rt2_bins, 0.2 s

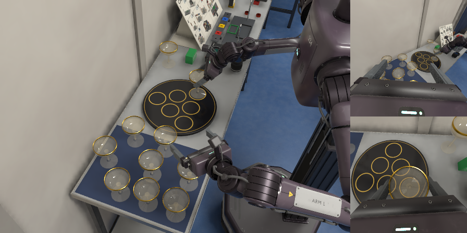R 459 -251 117, 60 -4 -80, -6 -100 0, 90. L 455 301 383, 55 -76 -34, -82 -57 -3, 110. Camera 443 878 1178, 7 -64 -76, -99 -11 1

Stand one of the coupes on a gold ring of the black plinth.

0 128 128 127 128 128 128 17 128 128 128 128 128 128 0
